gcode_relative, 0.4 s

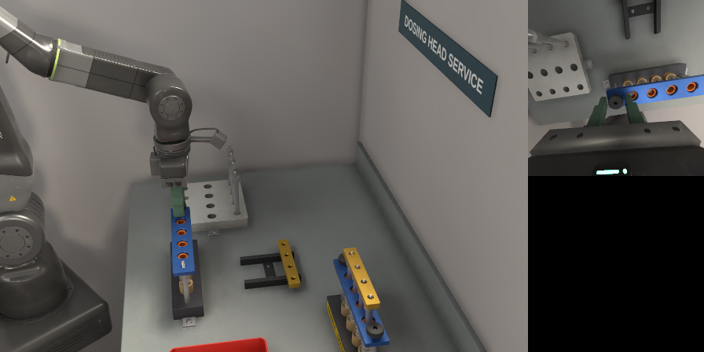R 317 -197 126, 0 0 -100, -63 -78 0, 32. Camera -255 -1082 809, 58 64 -51, 73 -68 -2

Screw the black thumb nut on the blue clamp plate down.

G91 G1 X0.4 Y0.1 Z-0.2 A0.0 B0.0 C-0.7 S0.4
